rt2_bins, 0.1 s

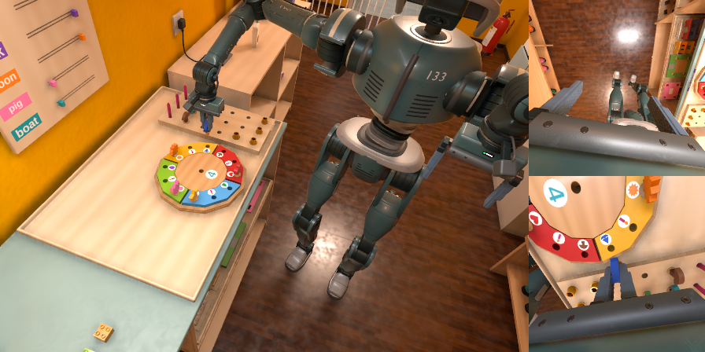R 255 -532 121, -1 -1 -100, 25 -97 0, 11. L 358 201 437, 0 0 -100, 0 -100 0, 110. Base. Camera 950 80 911, -59 -31 -75, -55 83 10

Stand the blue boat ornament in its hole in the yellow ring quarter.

0 131 131 127 128 128 128 255 128 128 128 128 128 128 0 128 128 128
